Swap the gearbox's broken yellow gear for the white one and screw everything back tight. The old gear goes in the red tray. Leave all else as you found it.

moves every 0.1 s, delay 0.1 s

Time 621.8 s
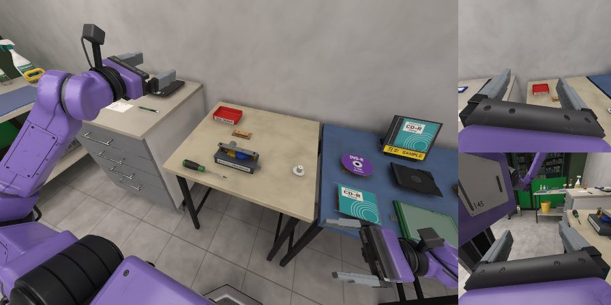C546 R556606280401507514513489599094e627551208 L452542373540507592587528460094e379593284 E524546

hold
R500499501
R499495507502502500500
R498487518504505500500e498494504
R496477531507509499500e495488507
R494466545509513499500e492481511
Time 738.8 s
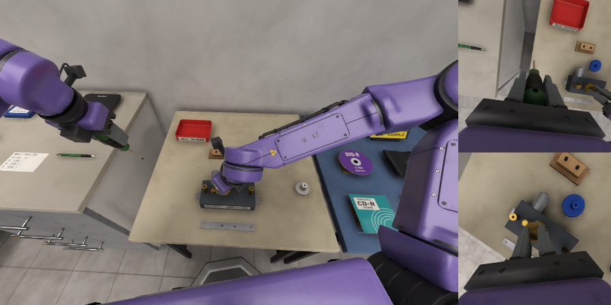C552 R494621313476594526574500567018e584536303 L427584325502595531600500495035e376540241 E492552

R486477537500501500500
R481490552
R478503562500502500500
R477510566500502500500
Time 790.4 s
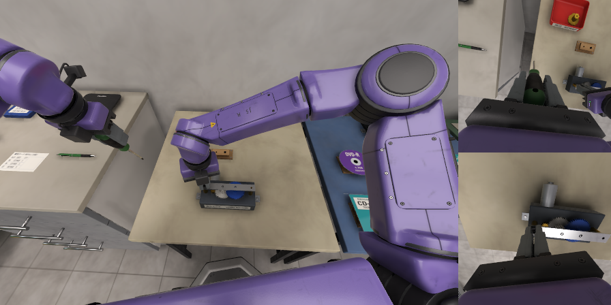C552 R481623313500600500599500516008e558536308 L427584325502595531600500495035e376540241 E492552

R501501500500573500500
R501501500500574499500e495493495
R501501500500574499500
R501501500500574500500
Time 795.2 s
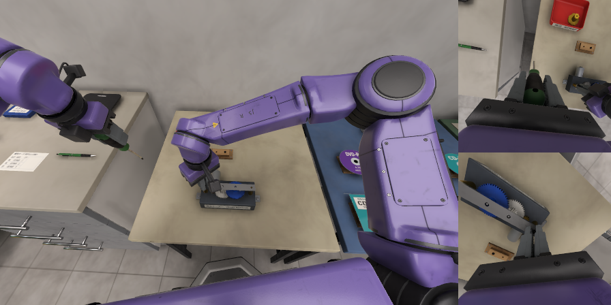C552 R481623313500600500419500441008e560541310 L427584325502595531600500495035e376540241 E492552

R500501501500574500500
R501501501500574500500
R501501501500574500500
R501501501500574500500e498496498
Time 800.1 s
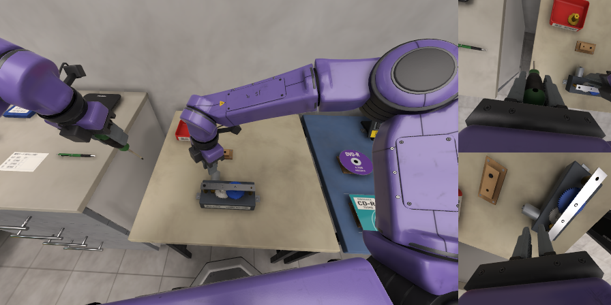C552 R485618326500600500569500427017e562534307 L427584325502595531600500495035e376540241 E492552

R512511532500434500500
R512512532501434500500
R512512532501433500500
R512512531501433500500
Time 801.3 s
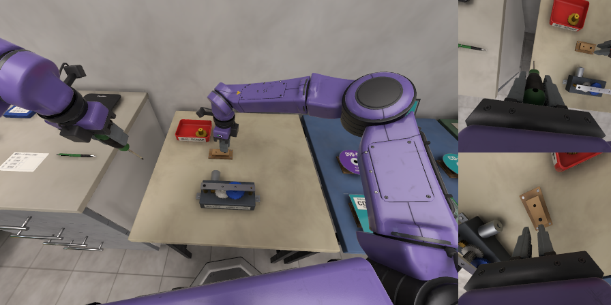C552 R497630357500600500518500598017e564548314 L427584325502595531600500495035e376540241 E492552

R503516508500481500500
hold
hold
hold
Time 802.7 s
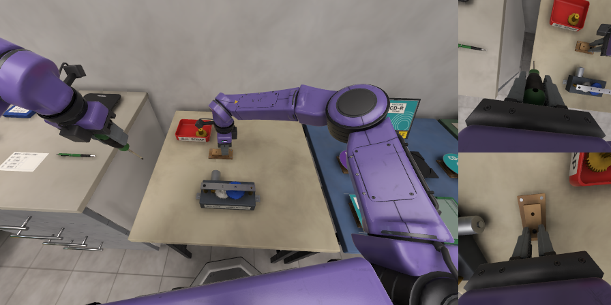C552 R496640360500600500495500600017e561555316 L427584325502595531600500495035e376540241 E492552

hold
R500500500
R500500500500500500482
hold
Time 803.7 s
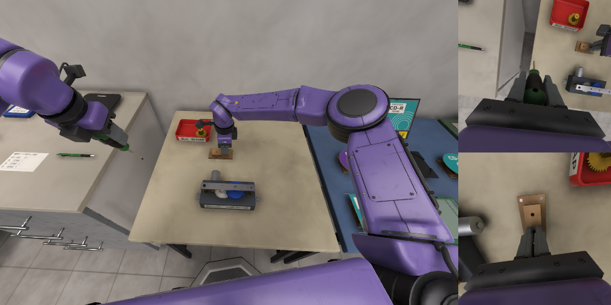C552 R496640360500600500495500600008e561555316 L427584325502595531600500495035e376540241 E492552

R508473488
R516465476
R525463461
R532464451
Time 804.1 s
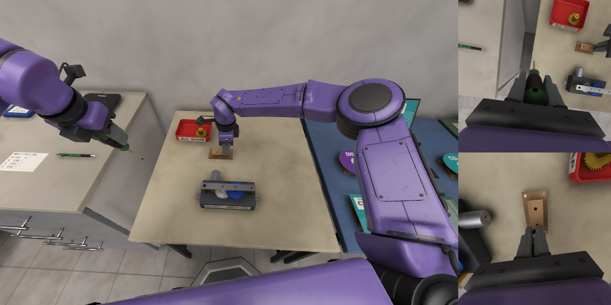C552 R498633357500600501495499600008e565551314 L427584325502595531600499495035e376540241 E492552

R537467445
R538468444
R537469444499496499500
R533472447499489499500
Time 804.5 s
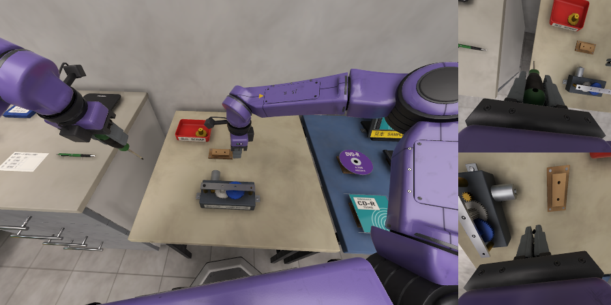C552 R508622341499600501495499600008e581541307 L427584325502595531600500495035e376540241 E492552

R525479455499471499500
R515487465499452499500
R506494475499438499500
R500497482499431499500
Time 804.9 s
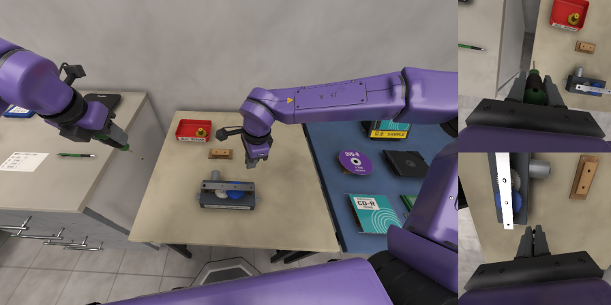C552 R517614326499600501470499596008e594537299 L427584325502595531600500495035e376540241 E492552

R498499485499430500500
R498499485500429500500
R498500485500429500500
R498500485500429500500
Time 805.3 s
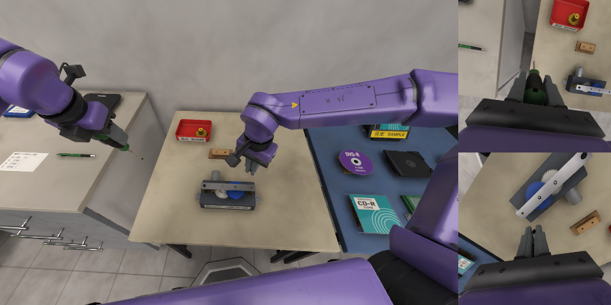C552 R517614320500600500412500547008e595537297 L427584325502595531600500495035e376540241 E492552

R498500485500430500500
R498501486499432500500
R499507488500442500500
R499513491500455500500
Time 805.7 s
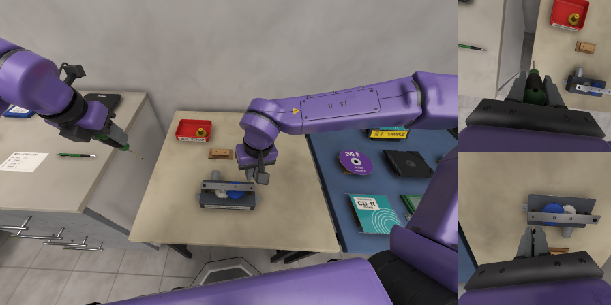C552 R517614315500600500404500471008e596537297 L427584325502595531600500495035e376540241 E492552

R499512494500472500500
hold
R500503499
hold
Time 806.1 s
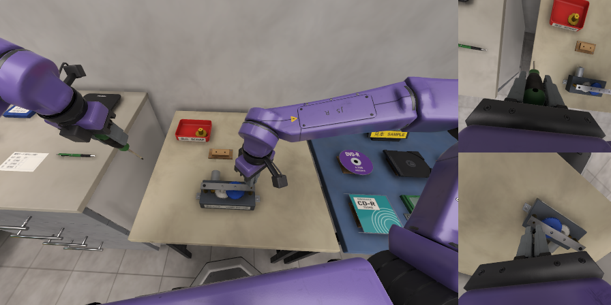C552 R516617313500600500424500435008e595538298 L427584325502595531600500495035e376540241 E492552

hold
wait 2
R501500499500499500500
R502502498500497500500
R503504497500496500500
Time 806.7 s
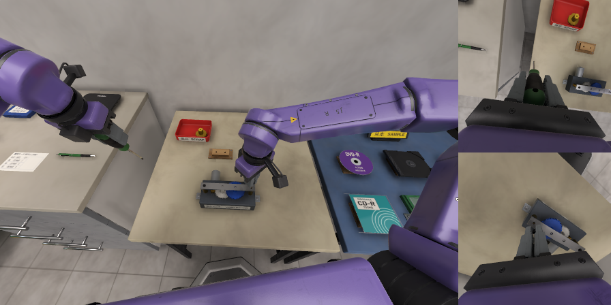C552 R516618313500600500425500434008e596538298 L427584325502595531600500495035e376540241 E492552

R503505496500495500500
R503506496500494500500
R503506496500494500500
R502506497
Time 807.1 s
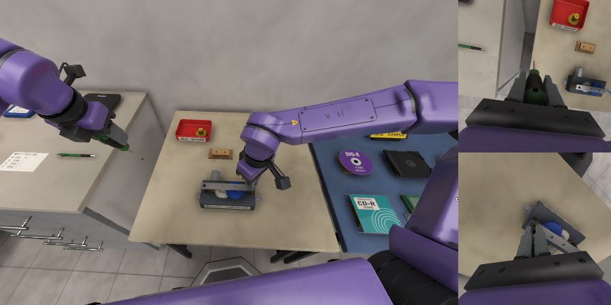C552 R517619312500600499428499431008e596538298 L427584325502595531600500495035e376540241 E492552

R501506498
R501507499
R500507500
R500507500
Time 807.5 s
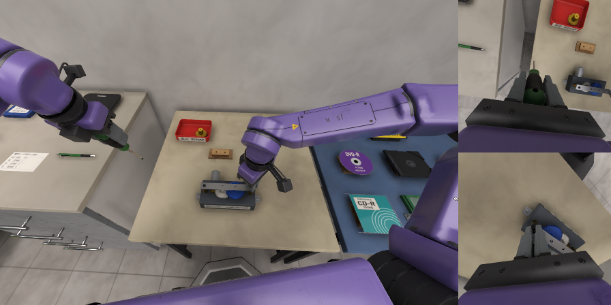C552 R518621311500600499430499428008e596539298 L427584325502595531600500495035e376540241 E492552

hold
hold
hold
R501501500500523500500
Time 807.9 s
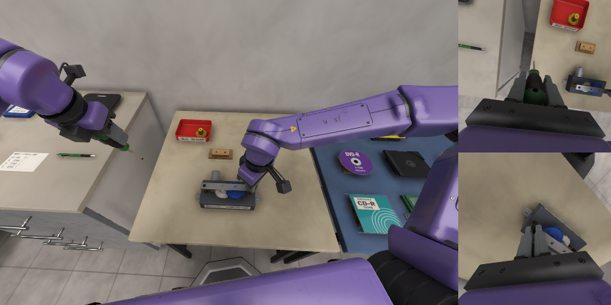C552 R518623311500600500430500428007e596540299 L427584325502595531600500495035e376540241 E492552

R501501500500546500500e498498499
R501502500500565500500
R501502500500572499500
R501502500500574499500
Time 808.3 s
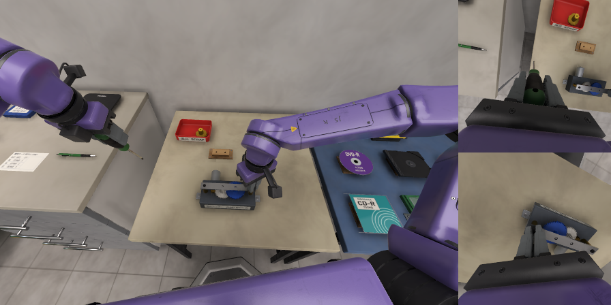C552 R518623311500600500405499468007e596539299 L427584325502595531600500495035e376540241 E492552

R501502500500574500500
R501502500500574500500
R501502500500574500500
R501502500500574500500
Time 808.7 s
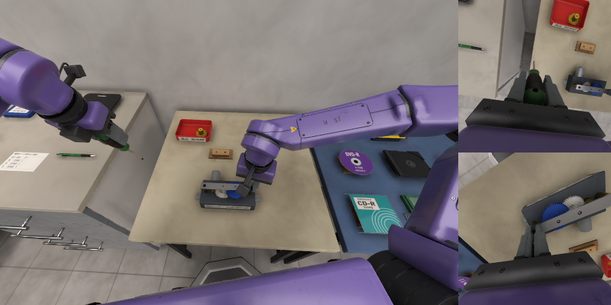C552 R518623311500600500408500539007e596539299 L427584325502595531600500495035e376540241 E492552

R501502500500575500500
R501502500500575500500
R501502500500575500500
R501502500500574500500
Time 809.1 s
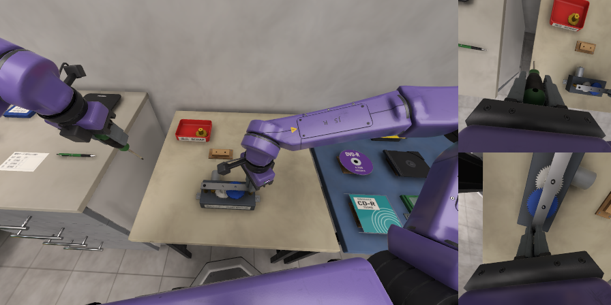C552 R518623311500600500466500594007e596540299 L427584325502595531600500495035e376540241 E492552

R501502500499574500500
R501502500499574500500
R501502499500575500500
R501502499500575500500
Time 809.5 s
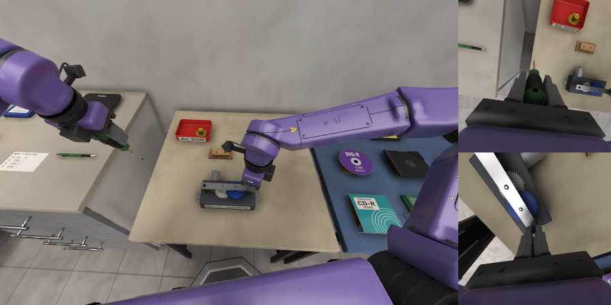C552 R518623311500600500555500584007e597541300 L427584325502595531600500495035e376540241 E492552

R501502499500575500500
R501502499499574500500
R501502499499574500500
R501502499499574500500
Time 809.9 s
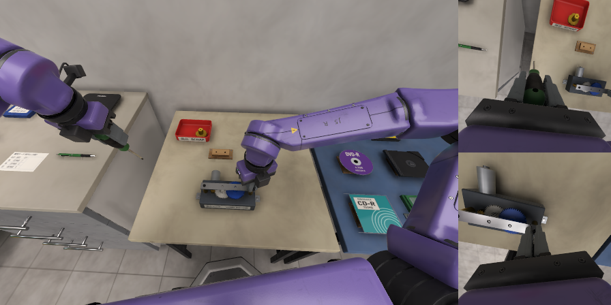C552 R518623311500600501597500526007e597542300 L427584325502595531600500495035e376540241 E492552

R501502499499575500500
R501502499499575500500
R501502499499575500500
R501502499500574500500
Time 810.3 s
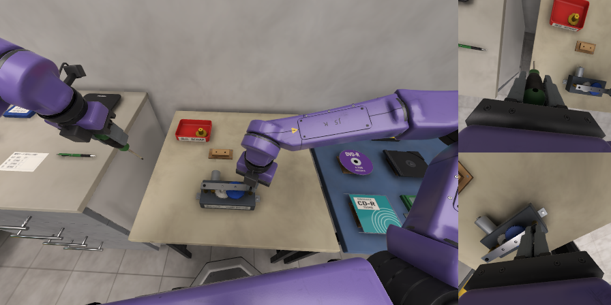C552 R518623311500600500584501446007e597543300 L427584325502595531600500495035e376540241 E492552

R501502499500574500500
R501502499499574500500
R500502499499571500500
R500502499499552500500
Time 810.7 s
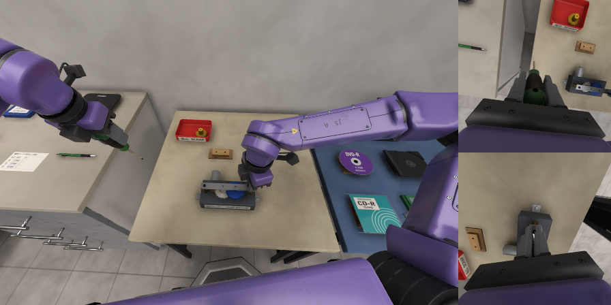C552 R518623311500600501518501402007e598544300 L427584325502595531600500495035e376540241 E492552

hold
hold
hold
hold
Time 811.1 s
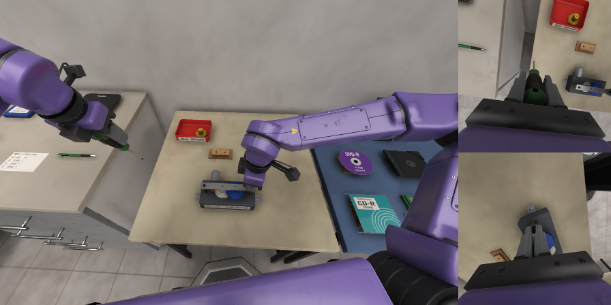C552 R518623311500600500473500404007e598545301 L427584325502595531600500495035e376540241 E492552

hold
R500500500500500500500
hold
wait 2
R500501500500478500510
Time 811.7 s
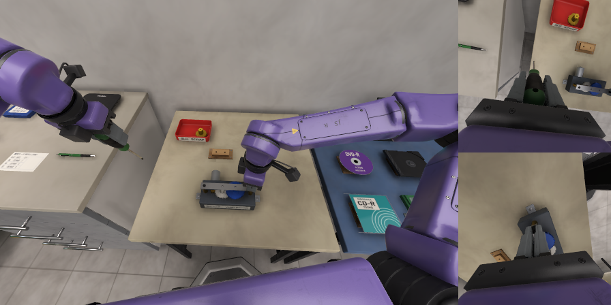C552 R518623311500600500473500404007e598545301 L427584325502595531600500495035e376540241 E492552

R500502500500455500508
R501502500500436500500
R500501500500429500500
R500500499500427500500
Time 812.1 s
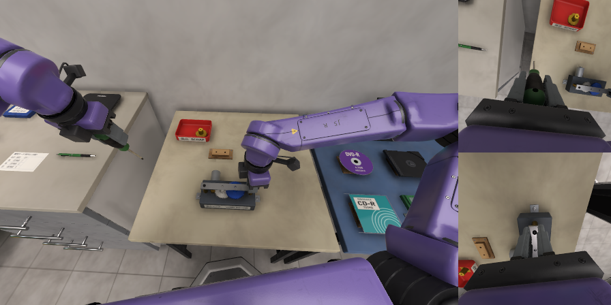C552 R518623311500600500520500402015e598544301 L427584325502595531600500495035e376540241 E492552

R500500499500426500500
R500499500500426500500
R500499500500426500500
R500499500500426500500
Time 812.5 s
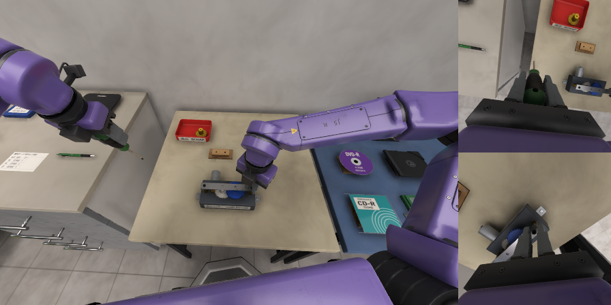C552 R518623311500600500586500449015e597543300 L427584325502595531600500495035e376540241 E492552

R500500500500426500500
R500500500501426500500
R500500500501427500500
R500499500500427500500
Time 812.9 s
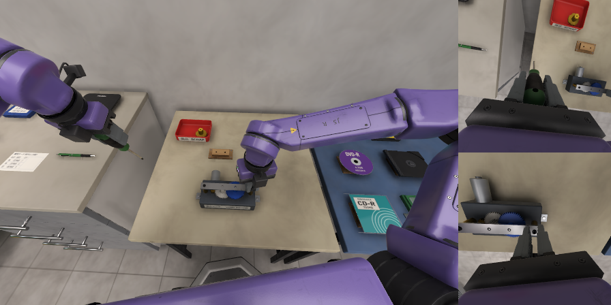C552 R518623311500600500596500529015e597542300 L427584325502595531600500495035e376540241 E492552

R501499500500427500500
R501500500500426500500
R500500500500426500500
R500500500500426500500
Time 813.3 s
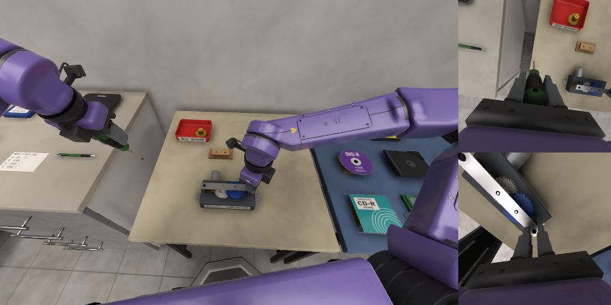C552 R518623311500600500535500594015e596541299 L427584325502595531600500495035e376540241 E492552

R500499500500426500500
R500500500500426500500
R500500499500426500500
R500500499500426500500
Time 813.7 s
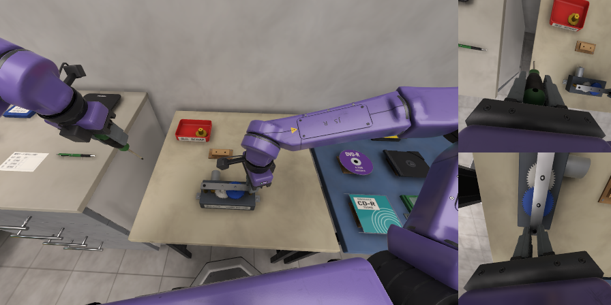C552 R518623311500600500454500589015e596540299 L427584325502595531600500495035e376540241 E492552

R500500500500426500500
R500500500500427500500
R500500500500427500500
R500500500500427500500
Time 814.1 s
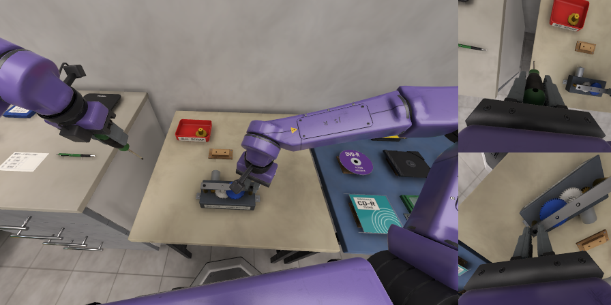C552 R518623311500600500407499536015e596540299 L427584325502595531600500495035e376540241 E492552

R500500500500426499500
R500500500500426499500
R500500500500430499500
R500500500500449500500
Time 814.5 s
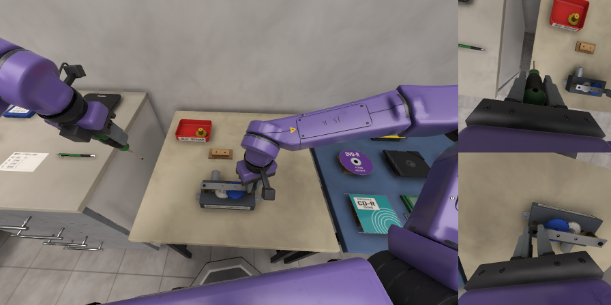C552 R518623311500600500415500448015e595539299 L427584325502595531600500495035e376540241 E492552

R500500500500475500492
R501499500500512500500
R501499500500542500500
R501500500500563500500
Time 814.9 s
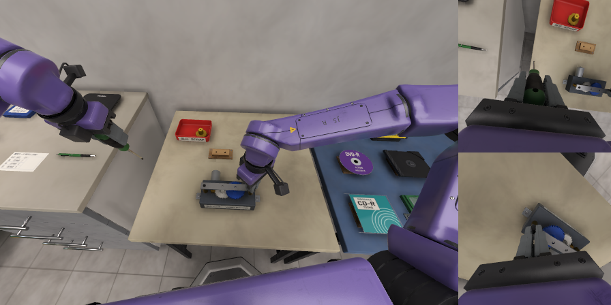C552 R518623311500600500422500437008e596539299 L427584325502595531600500495035e376540241 E492552

R501500500500571500500
R501500500500574500497
R501500500500574500506
R501500500500575500500
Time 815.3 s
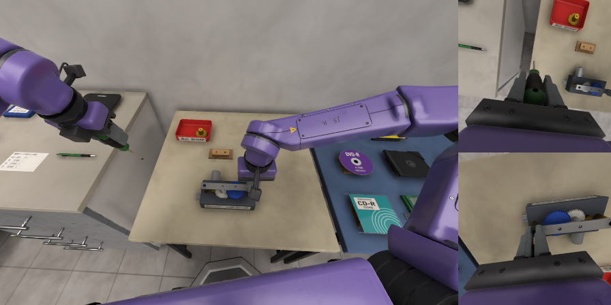C552 R518623311500600500400500509008e596540299 L427584325502595531600500495035e376540241 E492552

R501500500500575500500
R501500500500575500500
R501500500500574500500
R501500500500574500500
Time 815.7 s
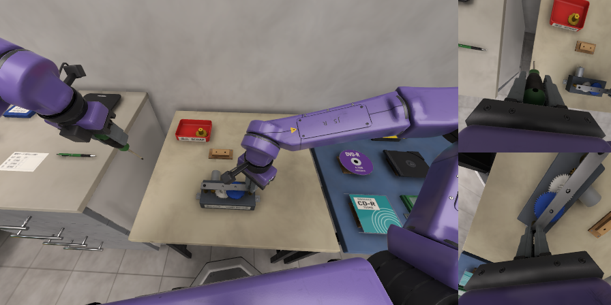C552 R518623311500600500447500585008e597541299 L427584325502595531600500495035e376540241 E492552

R501500500500574500500
R501500500500575500500
R501500500500575499500
R501500500500575499500
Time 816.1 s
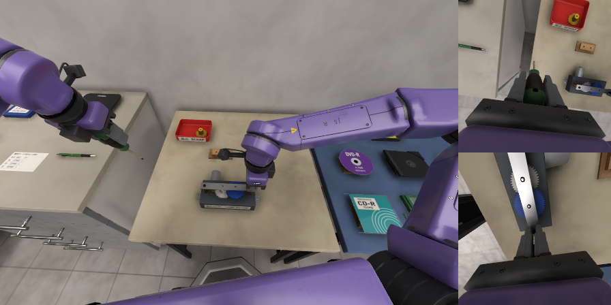C552 R518623311499600500517500599008e597541300 L427584325502595531600500495035e376540241 E492552

R501500500500575499500
R501500499500574500500
R501500499500574500500
R501500499500573500500
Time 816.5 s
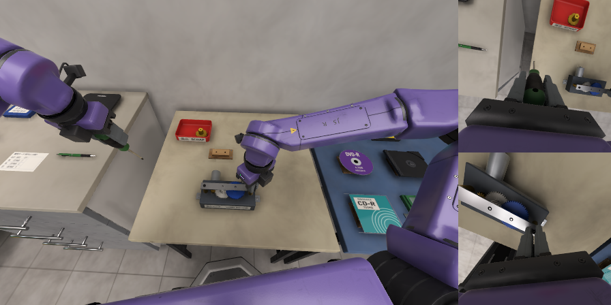C552 R518623311500600500590500545008e597542300 L427584325502595531600500495035e376540241 E492552

R501500499500574500500
R501500499500574500500
R501500499500574500500
R501500499500574500500
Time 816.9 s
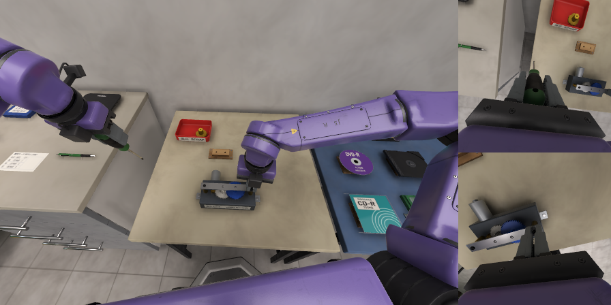C552 R518623311500600501593501464008e598543300 L427584325502595531600500495035e376540241 E492552

R501500499499573500500e499500500
R501500499499573500500
R501500499499574500500
R501500499500574499500
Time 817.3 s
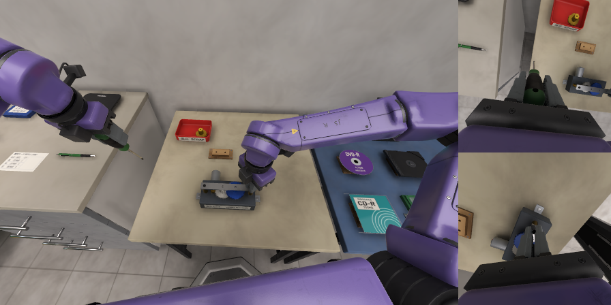C552 R518623311500600500537500407008e598544300 L427584325502595531600500495035e376540241 E492552

R501500500500570499500
R501500500500551500500
hold
hold
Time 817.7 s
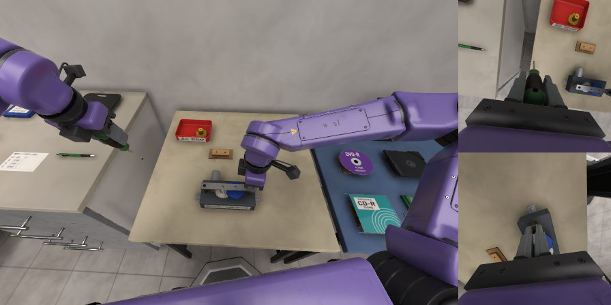C552 R518623311500600500477500403008e598544301 L427584325502595531600500495035e376540241 E492552

hold
hold
hold
R501500500500477499510
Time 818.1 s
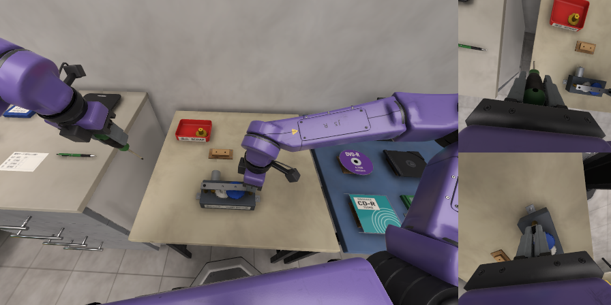C552 R518623311500600500472500404008e598545301 L427584325502595531600500495035e376540241 E492552

R501500500500454499508
R501500500500435500500
R500499500500428500500
R499499500500427500500
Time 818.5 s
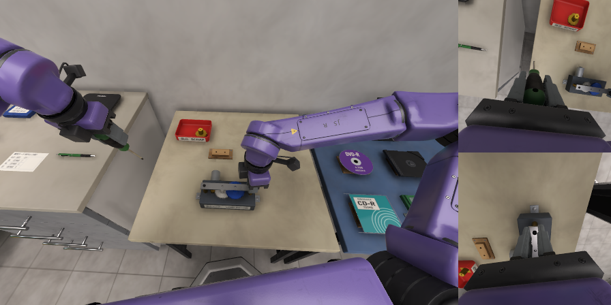C552 R518623311500600500520500402016e597544301 L427584325502595531600500495035e376540241 E492552

R500499499500426500500
R500500500500426500500
R500500500500426500500
R500500500500426500500
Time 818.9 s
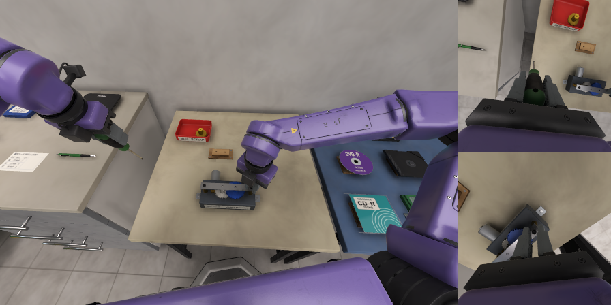C552 R518623311500600500591500458016e597543300 L427584325502595531600500495035e376540241 E492552

R500499500500426500500
R500499500500426500500
R500499500500427500500
R500500500500427500500
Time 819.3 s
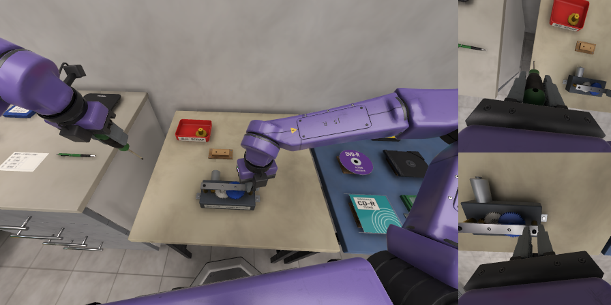C552 R518623311500600500596500529016e597542300 L427584325502595531600500495035e376540241 E492552

R500500500500427500500
R500500500500426500500
R500499500500426500500
R500499499500426500500
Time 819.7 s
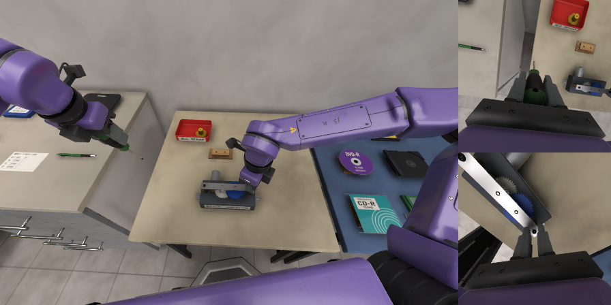C552 R518623311500600500544500590016e596541300 L427584325502595531600500495035e376540241 E492552

R500500499500426500500
R500500499500426500500
R500500500500426500500
R500500500499426500500
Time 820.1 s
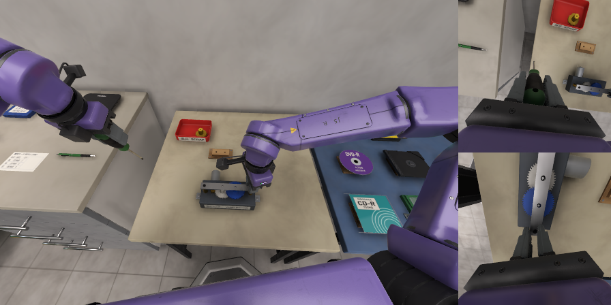C552 R518623311500600500454500589016e596540299 L427584325502595531600500495035e376540241 E492552

R500500500499426500500
R500500500500427500500
R500500500500427500500
R501500500500427500500
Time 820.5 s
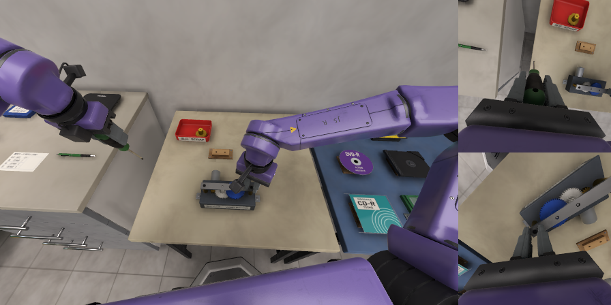C552 R518623311500600500407500536016e596540299 L427584325502595531600500495035e376540241 E492552

R501500500500426500500
R500500500500426500500
R500500500500430500500
R500500500500449500500
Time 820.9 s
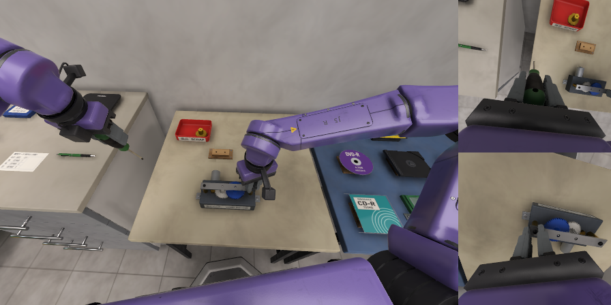C552 R518623311500600500410500456016e596539299 L427584325502595531600500495035e376540241 E492552

R500499500500475500491
R500499500500512500500
R500499500500542500500
R500500500500562500500
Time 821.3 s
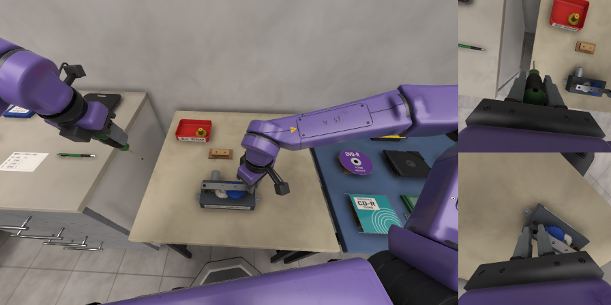C552 R518623311500600500422500437016e596539299 L427584325502595531600500495035e376540241 E492552

R500500500500571500500
R501500500500573500500
R501500500500574500500
R501500500500574500500
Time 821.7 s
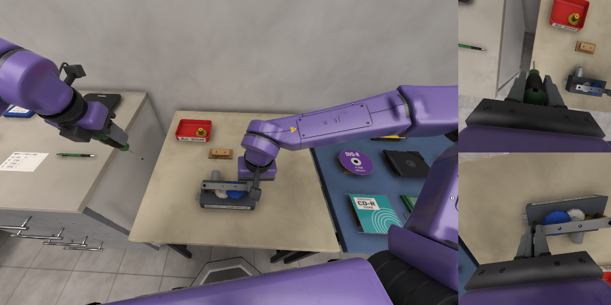C552 R518623311500600500400500509008e596540299 L427584325502595531600500495035e376540241 E492552

R501501500500574500500
R501501500500574500500
R501501500500574500500
R501501500500574500500
